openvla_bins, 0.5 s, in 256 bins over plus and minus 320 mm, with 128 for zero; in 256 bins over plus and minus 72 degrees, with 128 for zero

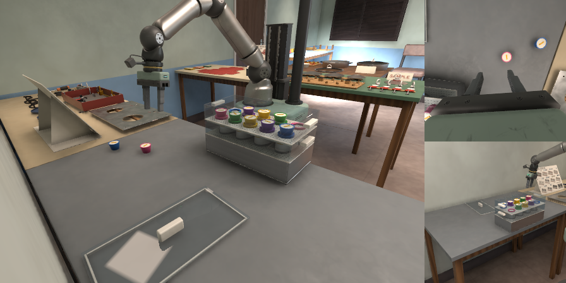R -208 -123 798, -5 96 29, -85 -19 49, 55. Base. Camera 405, -4 -90 -43

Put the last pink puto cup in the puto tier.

110 165 146 131 126 125 127 128 128 128
